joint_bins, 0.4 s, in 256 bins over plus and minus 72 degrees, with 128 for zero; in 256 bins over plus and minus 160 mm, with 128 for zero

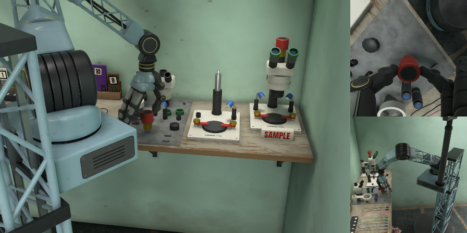R joints -74 60 -56 113 -110 -52 -15, 560 323 85, -3 1 -100, -99 13 3, 41, tips 0 -33 176, 30 107 171, 0 31 178, -30 96 176. Torso joints 604. Base. Camera -305 -753 717, 62 66 -43, 73 -69 -1

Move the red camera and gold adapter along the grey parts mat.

128 128 128 128 128 128 128 86 128 108 133 128 130 126 128 156 136 128 133 126 128 128 128 128
